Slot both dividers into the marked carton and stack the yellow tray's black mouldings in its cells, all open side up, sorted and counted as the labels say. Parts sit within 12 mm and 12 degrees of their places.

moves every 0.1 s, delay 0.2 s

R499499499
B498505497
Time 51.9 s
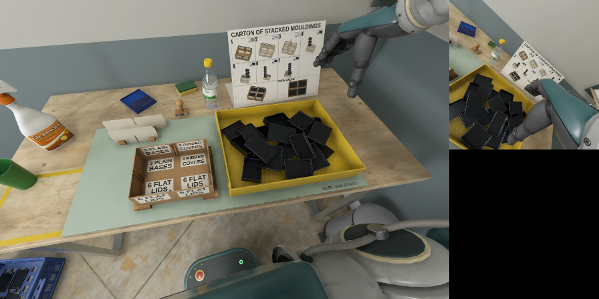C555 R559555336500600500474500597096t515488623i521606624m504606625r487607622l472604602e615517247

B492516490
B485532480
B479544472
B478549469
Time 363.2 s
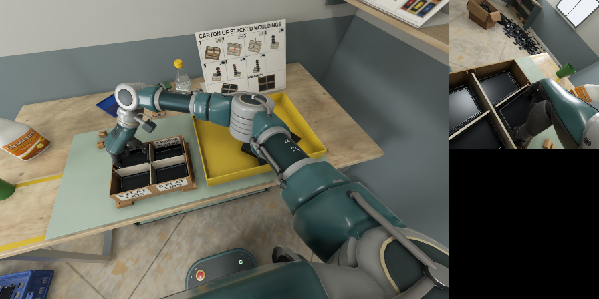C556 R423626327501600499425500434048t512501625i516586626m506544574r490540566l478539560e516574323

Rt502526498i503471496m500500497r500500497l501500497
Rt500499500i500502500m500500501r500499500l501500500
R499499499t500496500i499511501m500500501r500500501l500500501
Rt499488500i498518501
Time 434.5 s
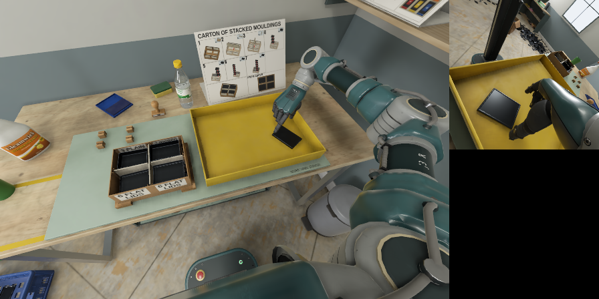C556 R558625366500600500427500432062t514495625i515599626m506543574r490540566l479539560e592568309

hold
R499505500
R498516501
R498524501
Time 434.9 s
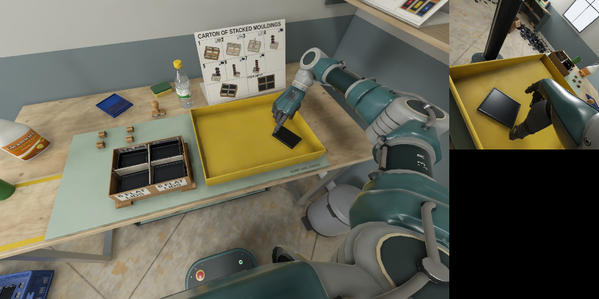C556 R558625367500600500427500432062t514495625i515599626m506543574r490540566l479539560e591568309

R498525500
R499521499
R499515498
R499509498
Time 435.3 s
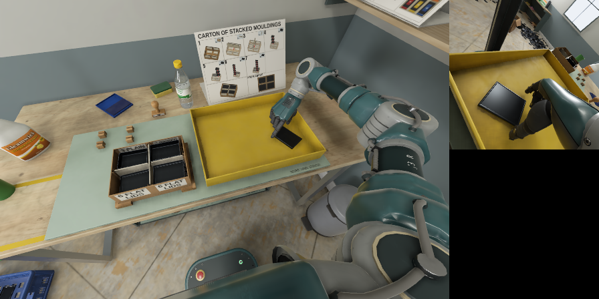C556 R558636367500600500427500432062t514495625i515599626m506543574r490540566l479539560e589572310

hold
Rt501502501i500497501l500500499
Rt500506501i500492501m500500497r500500498l500500498
Rt500510502i500489502r500500497l501500497
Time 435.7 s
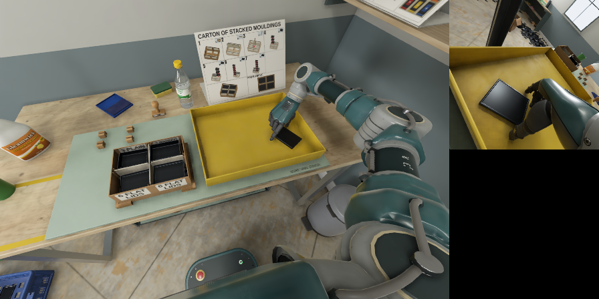C556 R558637367500600500427500432062t515495625i515599626m506543574r490540566l479539560e588573311

Rt500512502i500487502m500500497
Rm500500497r500500497l501501497
Rm500500497r500500497
Rm500500497l500500498
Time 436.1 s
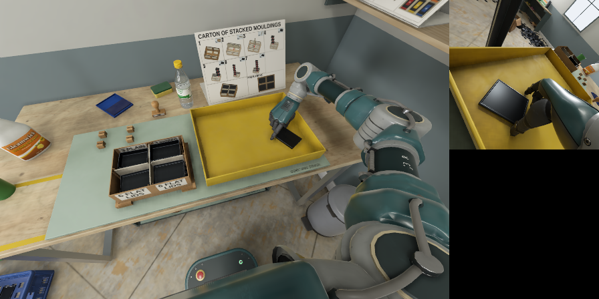C555 R558637368499600500427500432051t514502627i515593627m506543571r490540563l479539557e588573311

Rm500500497r500500497l500500498
Rm500500497l500500498
Rm500500497r500500497l500501498
Rm500500497l500501498
R500502499r500501498l500501498
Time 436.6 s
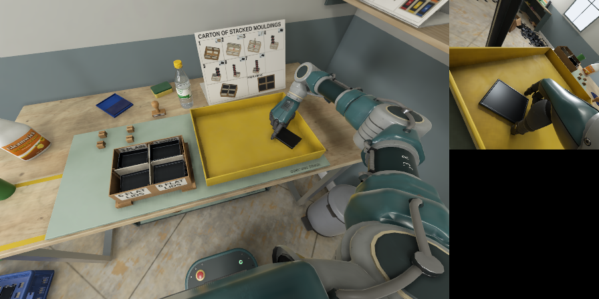C555 R558637368500600500427500432050t514503627i515593627m506544566r490540559l479540554e588573311

R500501499m500501498
R500500499l500501499
Rm500501499r499501499
Ri501494501
Rr499501499
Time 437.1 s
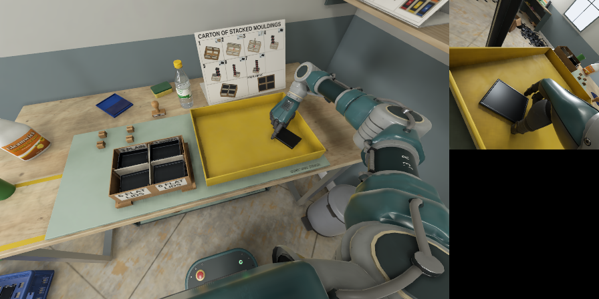C556 R558636368500600500427500432047t515505627i515590627m506545563r490541557l478542551e588573311

Rr500502499
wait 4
R500500498
hold
hold
R500500499t501503500
hold
hold
Rt500502500
hold
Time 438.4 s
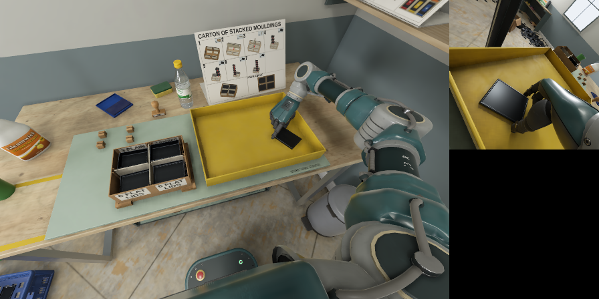C556 R558636367500600500427500432046t515506627i515589628m506545563r490543556l478542551e588573310

hold
Rt500499500i500498500
Rt500498500i500500499
Rt500496499i500501499
Rt500496499i500502499
R500495499t500493498i500507499m500500501r500500501l501500501
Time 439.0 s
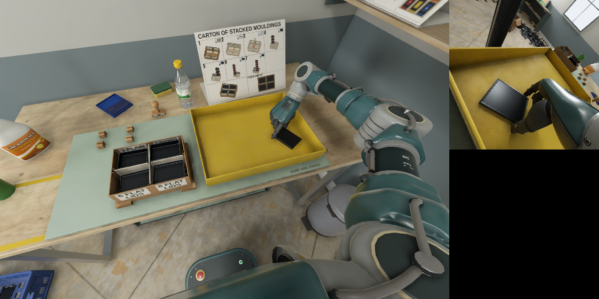C556 R558636367500600500427500432048t515504627i515590627m506545563r490543556l478542551e588573310

R500488498t500492499i500508499m500499505r500499504l501499503
R499482499t500493499i500508499m500499511r500497510l501497508
R499480499m500499510
R499484499l500499505
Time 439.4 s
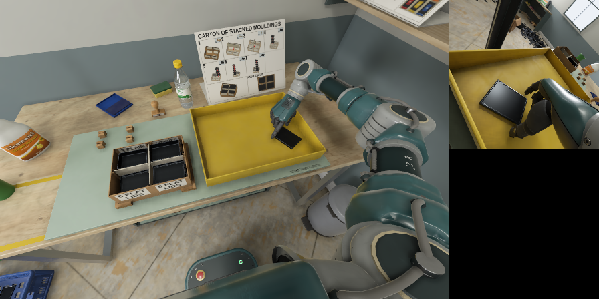C556 R558633367500600500427500432060t515496625i515598626m506544568r490541560l479540554e589571310

hold
hold
hold
hold
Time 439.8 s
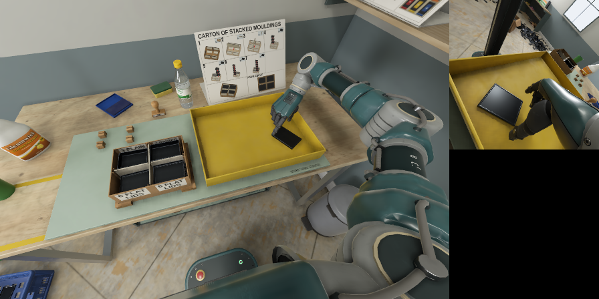C556 R558629367500600500427500432062t515494625i515600626m506543574r490540566l479539559e590570310

R499511498
R499521498e494506503
R499522498
R499514499
hold
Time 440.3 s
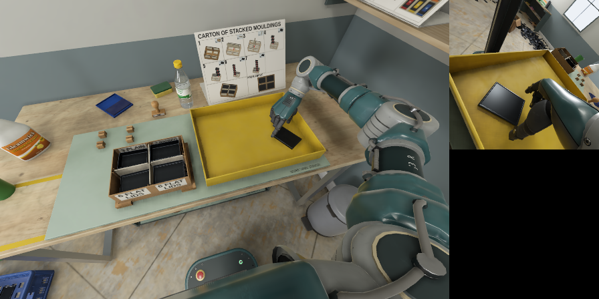C556 R558635367500600500427500432062t515494625i515600626m506543574r490540566l479539559e589572310

hold
hold
Ri500499500
hold
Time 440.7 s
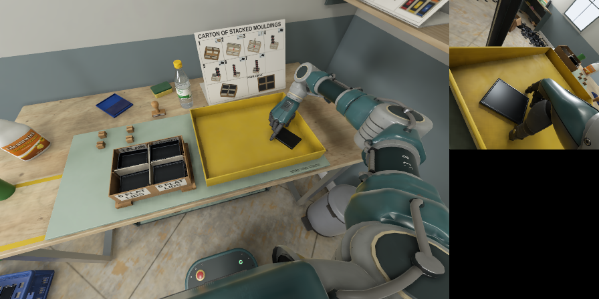C556 R558637367500600500427500432062t515494625i515599625m506543574r490540566l479539559e588572310

hold
hold
R500500498
hold
hold
R499500499
hold
Ri501499500
hold
hold
Rt501500499
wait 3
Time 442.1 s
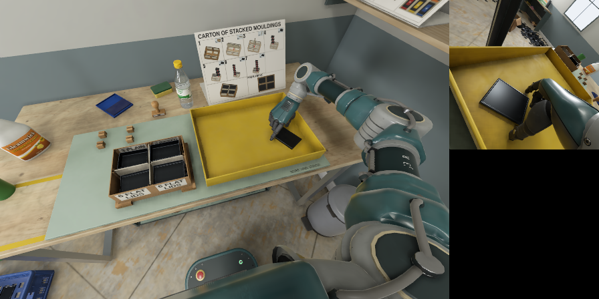C556 R558637367500600500427500432062t515494624i515600625m506543574r490540566l479539559e588573310

Ri500499501
Rt499500501
hold
hold
hold
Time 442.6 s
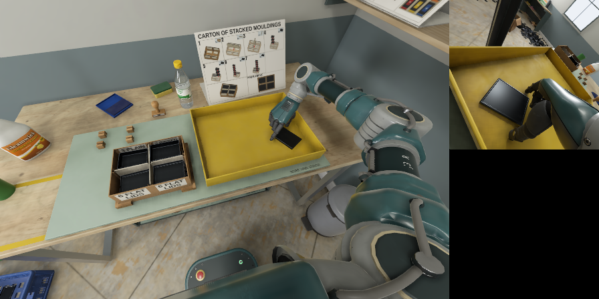C556 R558637367500600500427500432063t515494624i515599626m506543574r490540566l479539559e588573310

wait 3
Ri500499499
hold
hold
Rt500501499
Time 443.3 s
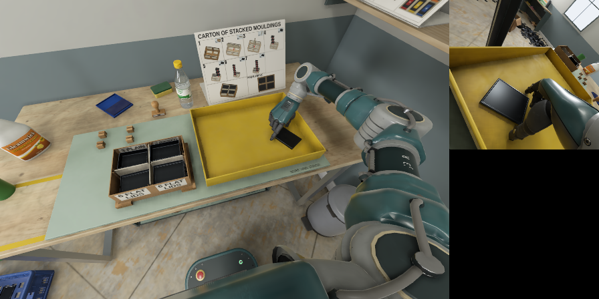C556 R558637367500600500427500432062t515494625i515599625m506543574r490540566l479539559e588573310

hold
hold
Ri500500501
hold
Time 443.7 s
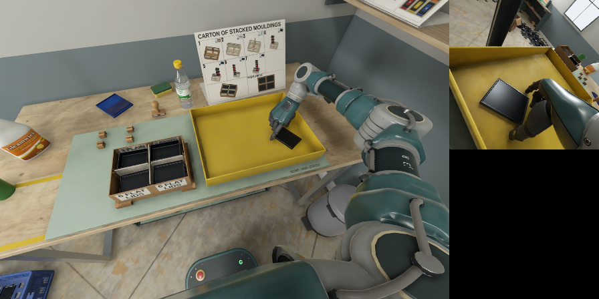C556 R558637367500600500427500432061t515495624i515599625m506543574r490540566l479539559e588573310

Rt500499501
hold
hold
hold
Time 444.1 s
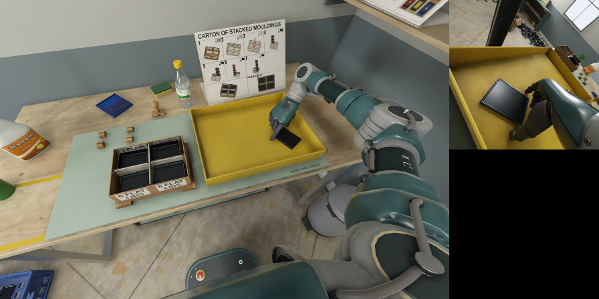C556 R558637367500600500427500432063t515494624i515599626m506543574r490540566l479539559e588573310

hold
hold
hold
hold
Rt500501499
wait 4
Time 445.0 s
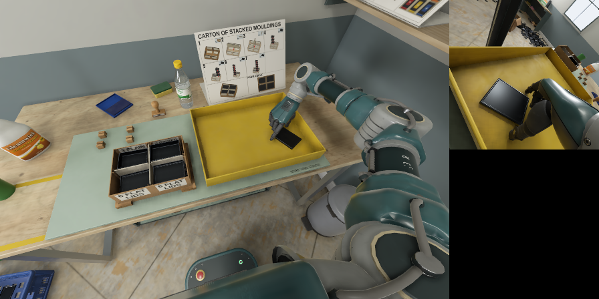C556 R558637367500600500427500432061t515495624i515599626m506543574r490540566l479539559e588573310

Rt500499501
hold
Ri501500499
hold
hold
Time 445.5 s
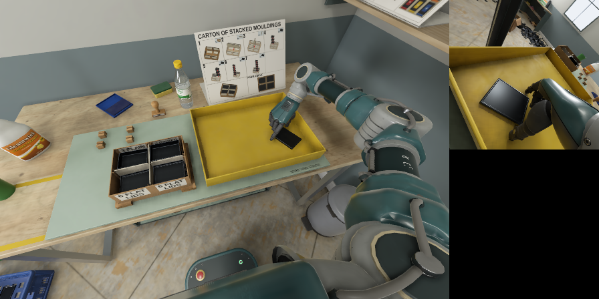C556 R558637367500600500427500432062t515494625i515599625m506543574r490540566l479539559e588573310

hold
hold
Ri500500501
Rt500501499
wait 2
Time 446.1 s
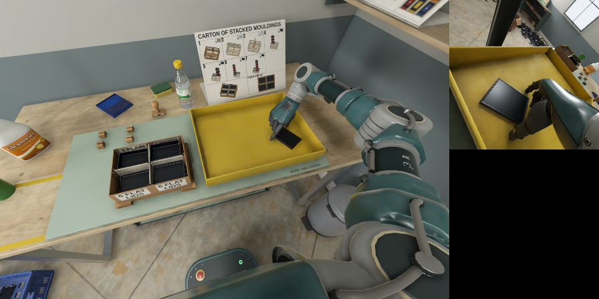C556 R558637367500600500427500432063t515494625i515600625m506543574r490540566l479539559e588573310

R499498498
R499497499t500499500
R499497499i499500500
hold
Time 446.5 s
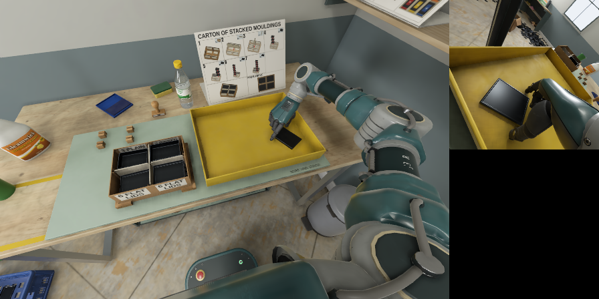C556 R558637367500600500427500432061t515495624i515599625m506543574r490540566l479539559e588572310

hold
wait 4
R500498498
hold
hold
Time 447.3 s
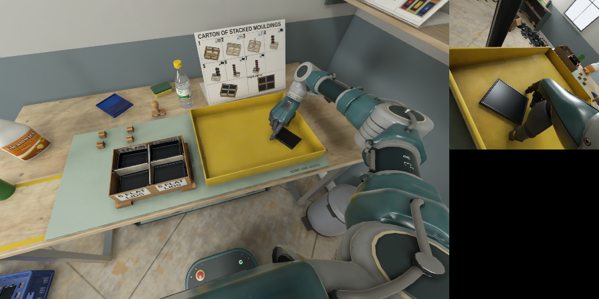C556 R558636367500600500427500432063t515494624i514599625m506543574r490540566l479539559e588572310

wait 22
Rt501505500i507502499
hold
Ri505501500
Ri501495500
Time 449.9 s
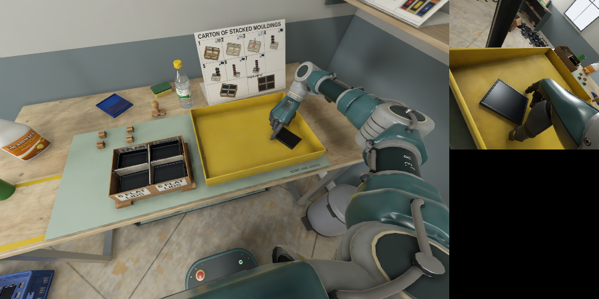C556 R558636367500600500427500432060t516497624i518600625m506543574r490540566l479539559e589572310

hold
Ri500496500
Ri500498500
hold
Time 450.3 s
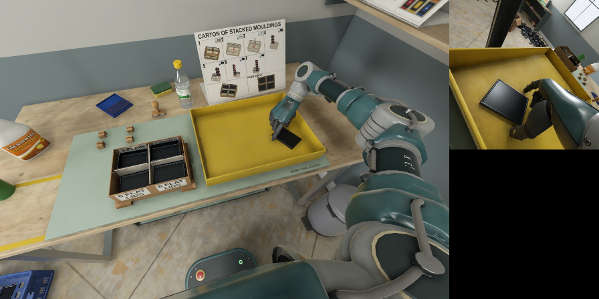C556 R558636367500600500427500432055t516499624i521594625m506543574r490540566l479539559e589572310

Ri500499500
hold
hold
R499500499t499502500i494498500
R499501499
R499502498
R500501498
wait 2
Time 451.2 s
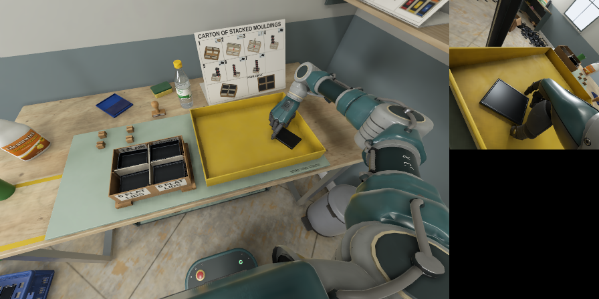C556 R558637367500600500427500432052t515501624i515592625m506543574r490540566l479539559e588572310

R499500499
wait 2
Rt500508500i501493500
Rt500514500i500488500
Rt500504501i500497501
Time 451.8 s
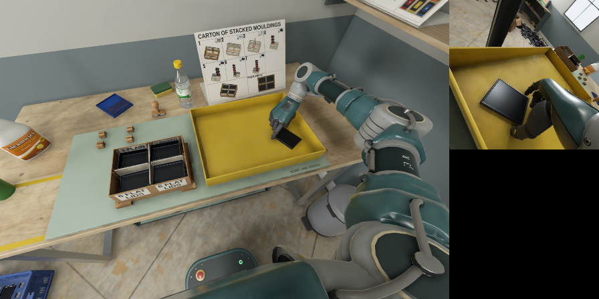C556 R558637367500600500427500432048t515504624i515591625m506543574r490540566l479539559e588573310

Rt500505501i500493501m500500499r500500499
Rt500510500i501489500m500500497r500500497l500500498
Rt500515499i501485499
Rm500500497r500500497l501500497
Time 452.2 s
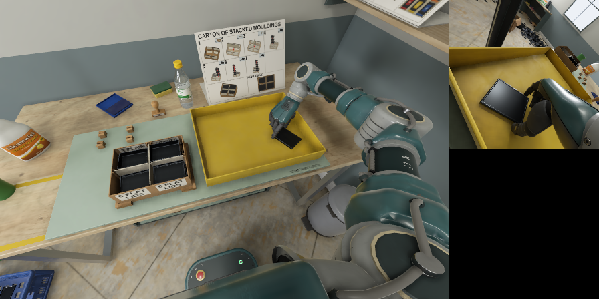C556 R558637367500600500427500432043t515508625i515588626m506543573r490540565l479539559e588573311

Rm500500497r500500497
Rt501513499i501486500m500500497l501501498
Rm500500497r500500497l500500498
Rm500500497l500500498
R500499499m500500497r500501497l500500498
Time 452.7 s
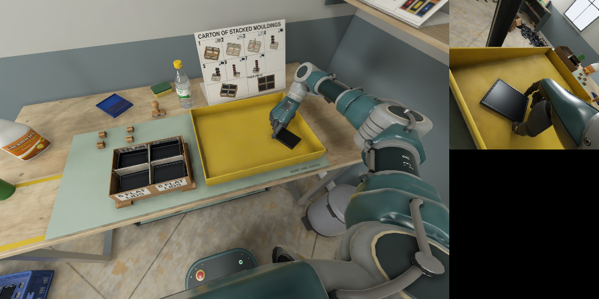C556 R558637367500600500427500432042t515509624i515588625m506544568r490540561l479540555e588573311

R500491498
R499479499m500500497r500501498l500501498
R498462499
R496451499500502499500
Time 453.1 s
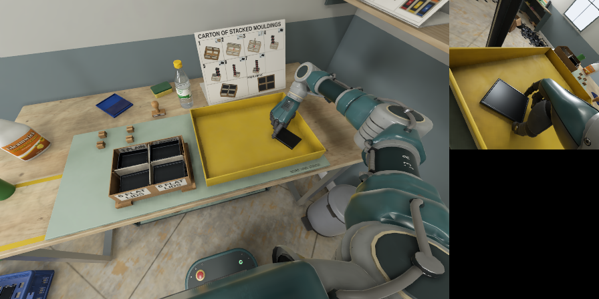C556 R558635367500600500427500432042t515508624i515588625m506544565r490541558l479540553e589571310

R486454502502511496500m500501499r499501499l500501499e507481499
R474465504503520493500
R465480505504526491500
R463489506506528491500r500502499
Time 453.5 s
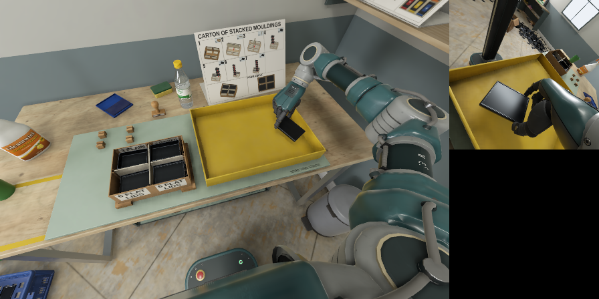C556 R553617368505600502418505442043t515508624i515588625m506544563r490541557l478541552e592564309

R462495506507529492500
R463495506508529492500
R463496506509529492500
R462495506511528492500
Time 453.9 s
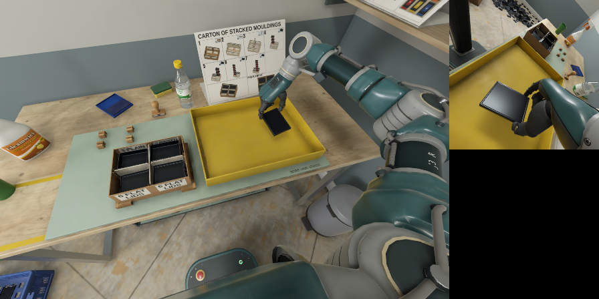C556 R541614371517598504405518474043t515508624i515588625m506545563r490543556l478542551e593563309

R462496506512528493500e491494508
R462496506512527493500e487492511
R463495506513527494500
R462495505514527494500
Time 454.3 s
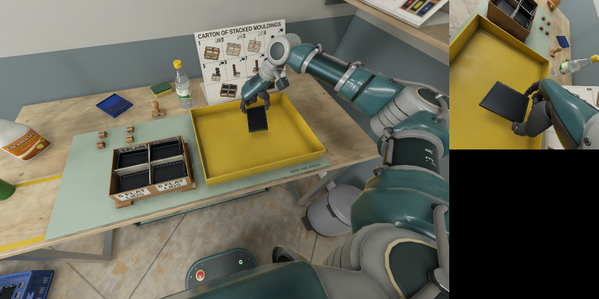C556 R525612374532594508407530520043t515508624i515588625m506545563r490543556l478542551e589561312

R462495505515527494500
R462496505516526494500
R462496506517526494500
R462496505517525494500
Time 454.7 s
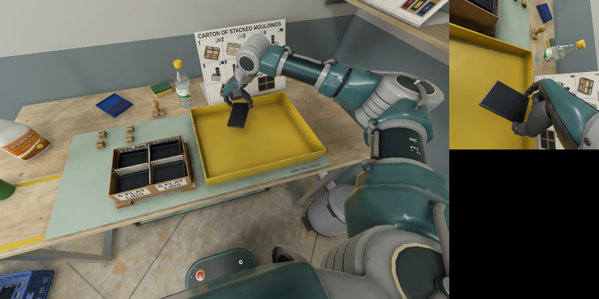C556 R512611377543590511421531554043t515508624i515588625m506545563r490543556l478542551e578559319

R463496505518525494500
R463496505519524494500
R463498505520523495500e441501513
R463501504520522495500
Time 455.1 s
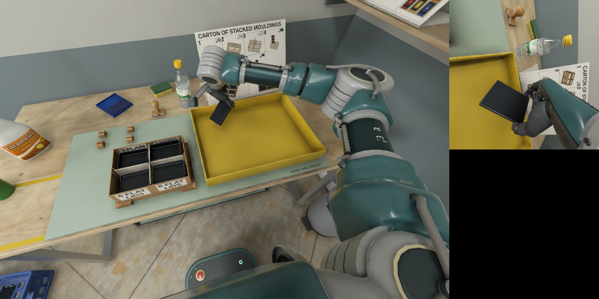C556 R497609380556581515452518586043t515508624i515588625m506545563r490543556l478542551e559560327

R471511502515516496500
R478519499509510498500
R483517497504504499500
R481506495
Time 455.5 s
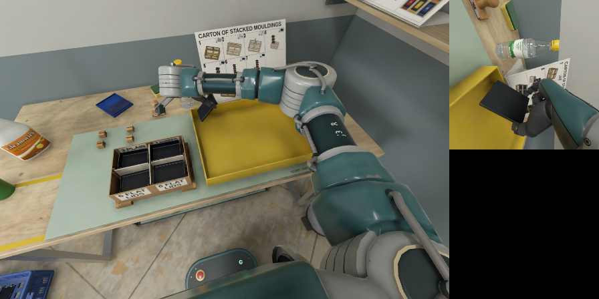C556 R485612382564575516474501596043t515508624i515588625m506545563r490543556l478542551e540563329

R477494492501500500500
R474487491
R472486491
R471490491
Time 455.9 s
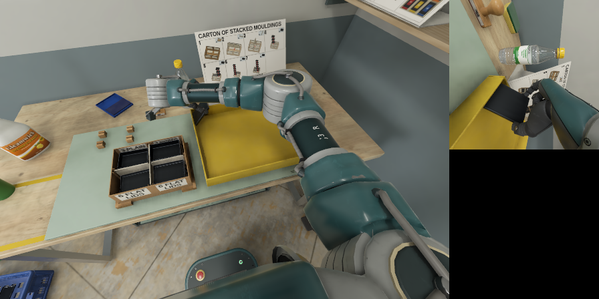C556 R477612380565574517475499597043t515508624i515588625m506545563r490543556l478542551e531564328

R470494491e471497495
R469498491e468496494
R470503491e470502492
R471509490e468506491
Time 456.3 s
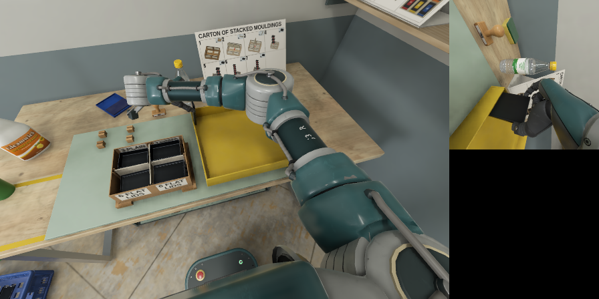C556 R465609377565574517475500597043t515508624i515588625m506545563r490543556l478542551e519562327

R471512490
R471514491
R470514491
R471517491
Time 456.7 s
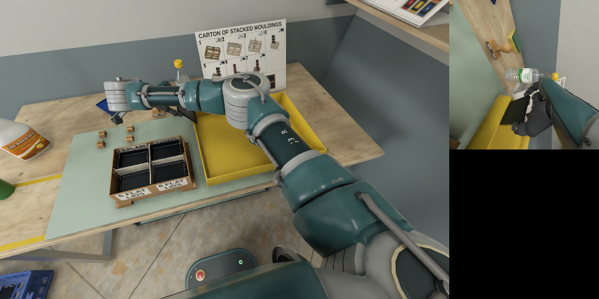C556 R455613375565574517475500597043t515508624i515588625m506545563r490543556l478542551e507564322

R476523492500499501500
R484530494499500503500
R490529496498500508500
R493524497497500514500
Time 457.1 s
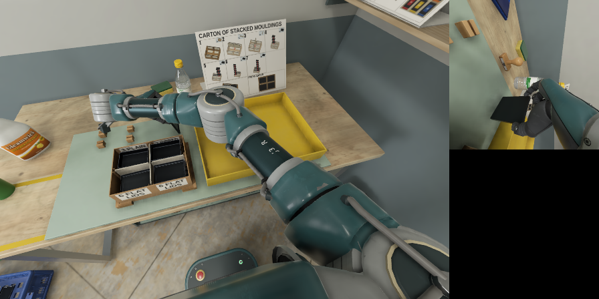C556 R444623372564575516475500597043t515508624i515588625m506545563r490543556l478542551e497570316

R494520498496499517500
R496518499495499519500
R498518498494500523500e532512511
R501517499493500526500e539512513
